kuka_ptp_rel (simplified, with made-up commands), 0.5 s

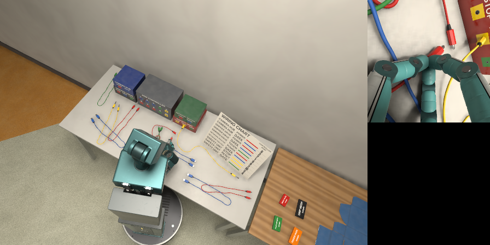R joints 32 -17 114 44 -86 18, 425 -61 817, 82 -8 -56, 20 -89 42, 0, tips 0 -8 152, 6 3 153, -8 5 151. Torso joints 680. Base. Camera -265 -141 2449, 47 0 -88, 15 -99 8

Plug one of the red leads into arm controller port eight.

PTP_REL {A1 0.01, A2 0.03, A3 2.55, A4 -0.08, A5 -1.85, A6 1.79}
GRIP(19.8)
SET_thumb({thumb_x 0.0, thumb_y -11.7, thumb_z 1.7})
SET_index({index_x 13.0, index_y 7.3, index_z 2.7})
SET_middle({middle_x -9.8, middle_y 5.2, middle_z 2.4})
